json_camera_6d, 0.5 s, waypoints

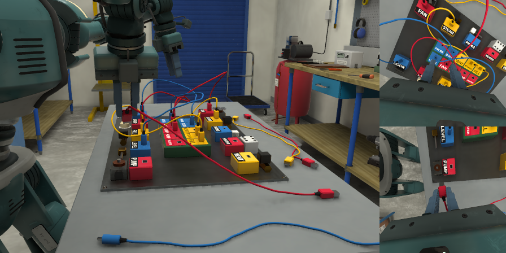R -124 -34 679, -9 85 52, 96 -7 27, 18. L -45 -170 1085, 21 91 36, 43 25 -87, 36. Base. Camera 336, 0 -96 -27
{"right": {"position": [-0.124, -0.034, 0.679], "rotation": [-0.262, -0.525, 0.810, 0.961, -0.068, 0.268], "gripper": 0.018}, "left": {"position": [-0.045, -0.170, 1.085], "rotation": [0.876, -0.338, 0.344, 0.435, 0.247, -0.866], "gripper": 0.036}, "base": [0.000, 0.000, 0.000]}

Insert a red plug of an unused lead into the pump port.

{"right": {"position": [-0.119, -0.056, 0.699], "rotation": [-0.052, -0.440, 0.897, 0.998, -0.006, 0.055], "gripper": 0.000}, "left": {"position": [-0.045, -0.170, 1.085], "rotation": [0.876, -0.337, 0.344, 0.435, 0.246, -0.866], "gripper": 0.036}, "base": [0.000, 0.000, 0.000]}
